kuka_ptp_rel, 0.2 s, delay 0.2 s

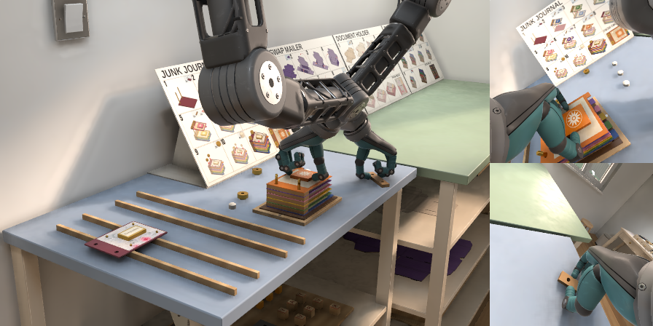R joints 32 49 -108 102 37 -86 -163, 157 -323 -3, 1 0 -100, -43 -90 0, 8, tips 18 30 107, 18 62 108, 7 43 74, -10 40 66. L joints -19 8 -70 96 -52 -79 95, 152 -68 60, 1 -7 -100, -96 -27 1, 32, tips 16 -15 109, 16 -79 109, 6 -45 63, -10 -43 56. Torso joints 648. Base. Camera -704 787 496, 74 -60 -32, -63 -78 0

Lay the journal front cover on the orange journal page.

R: PTP_REL {A1 0.33, A2 0.82, A3 0.45, A4 1.85, A5 0.67, A6 -1.03, A7 0.81}
R: GRIP(0.0)
R: SET_thumb({thumb_x 1.0, thumb_y 1.8, thumb_z -0.6})
R: SET_index({index_x 0.1, index_y -2.0, index_z -0.6})
R: SET_middle({middle_x 0.0, middle_y 0.1, middle_z -2.3})
R: SET_ring({ring_x 0.0, ring_y 0.1, ring_z -1.7})
L: PTP_REL {A1 0.21, A2 0.74, A3 -0.86, A4 2.64, A5 0.50, A6 -1.93, A7 -1.05}
L: GRIP(34.8)
